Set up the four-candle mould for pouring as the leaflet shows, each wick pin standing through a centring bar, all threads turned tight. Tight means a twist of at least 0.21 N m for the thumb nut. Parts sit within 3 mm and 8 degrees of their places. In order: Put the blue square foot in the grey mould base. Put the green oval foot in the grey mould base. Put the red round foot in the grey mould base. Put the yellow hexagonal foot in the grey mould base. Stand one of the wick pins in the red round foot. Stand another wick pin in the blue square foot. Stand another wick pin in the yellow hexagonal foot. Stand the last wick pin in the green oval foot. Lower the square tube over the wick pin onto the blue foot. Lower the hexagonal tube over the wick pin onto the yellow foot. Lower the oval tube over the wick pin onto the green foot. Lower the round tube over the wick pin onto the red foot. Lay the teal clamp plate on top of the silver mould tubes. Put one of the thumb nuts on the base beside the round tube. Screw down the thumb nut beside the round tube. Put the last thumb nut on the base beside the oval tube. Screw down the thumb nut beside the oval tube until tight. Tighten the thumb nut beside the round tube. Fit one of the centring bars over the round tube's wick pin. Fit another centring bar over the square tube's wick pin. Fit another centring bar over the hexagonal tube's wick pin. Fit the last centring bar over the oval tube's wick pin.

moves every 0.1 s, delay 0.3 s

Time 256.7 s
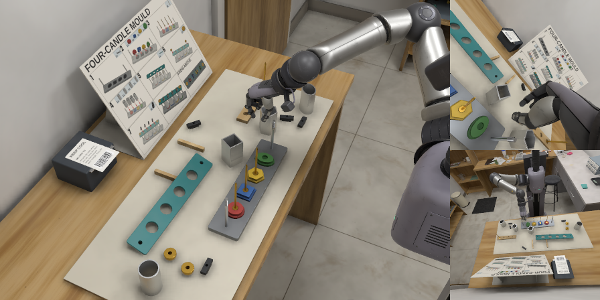C547 R519727494500600500410500544007t513525605i513553605m506537562r492534555e611673510

R509502572
R509504572
R509506571
R509507571
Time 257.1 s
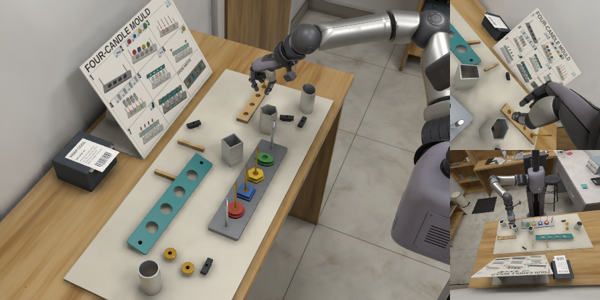C547 R523726522500600499410500544007t513525605i513553605m506537562r492534555e619681514

R508507566e488511503
R507506559e484511503
R505508545
R503512529
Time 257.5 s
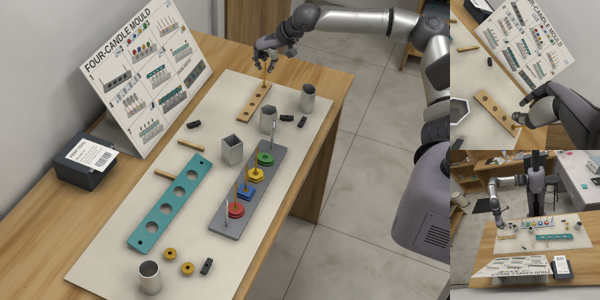C547 R525728544500600499410501544007t513525605i513553605m506537562r492534555e619683515

R502513514
R501509505
hold
hold
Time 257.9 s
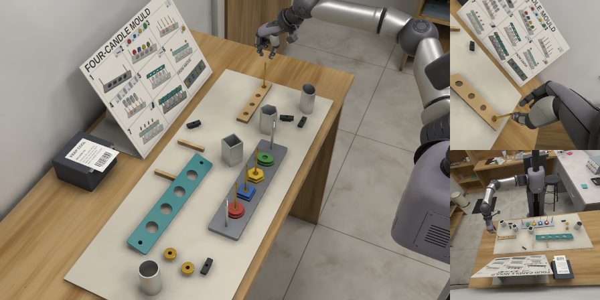C547 R527731561500600499410500544007t513525605i513553605m506537562r492534555e613687516

hold
R500508499
R501516499
R501523498
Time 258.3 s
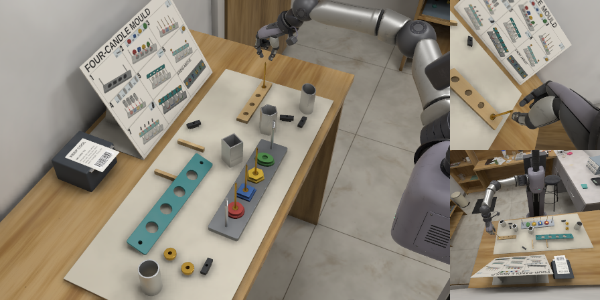C547 R528734563500600500410500544007t513525605i513553605m506537562r492534555e613688516

R500522498
R500515498
hold
hold
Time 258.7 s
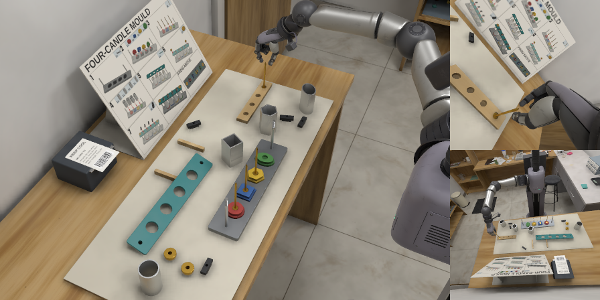C547 R528740563500600500410500544007t513525605i513553605m506537562r492534555e613689516

hold
Rt500505500i500497501
Rt500506500i500496501
Rt500506500i501495500
Rt500506499i501492499
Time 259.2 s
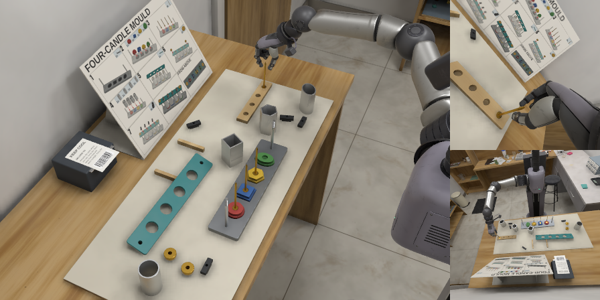C547 R528742563500600500410500544007t513525605i513553605m506537562r492534555e613690516

Rt500506499i501493499
Rt500503500i500496500
Rt500502499i500498499m500500499
Ri500498499r500500499
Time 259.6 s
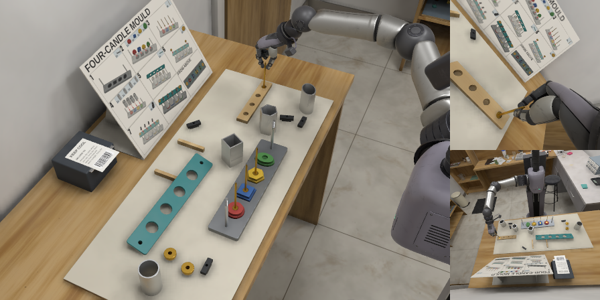C547 R528742563500600500410500544000t513532605i513547606m506537562r492534555e613690516

Ri501498499m500500498
R500497499i500500499r500500498
R500493499
R500489499
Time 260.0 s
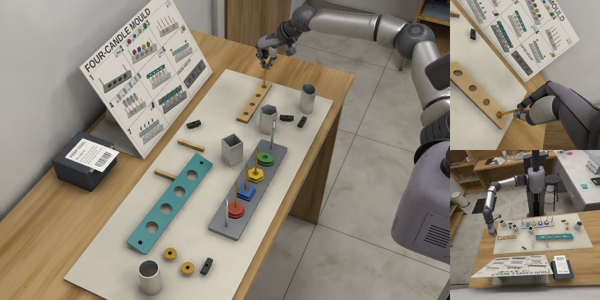C547 R528742563500600500410500544000t512530605i514544606m506537561r492534554e613690516

R500485499
R500482499
R500481498
R500486498
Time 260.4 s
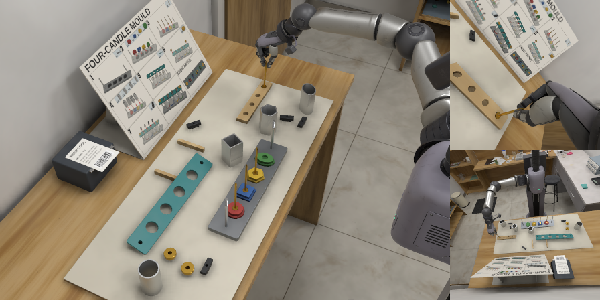C547 R528740563500600500410500544000t512530605i514544606m506537560r492534553e613689516

hold
hold
hold
R500490495t502504499i500501499
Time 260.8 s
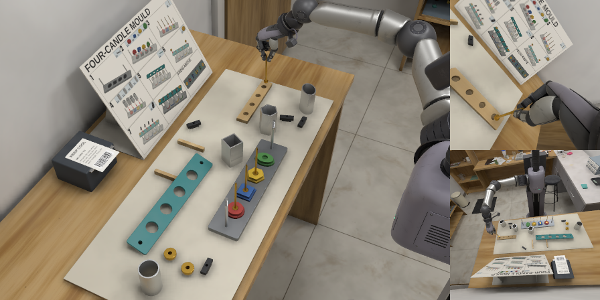C547 R528735563500600500410500544000t512530605i514544606m506537560r492534553e613688516

R500482490
R499477477
R498479464e515494499
R497480450
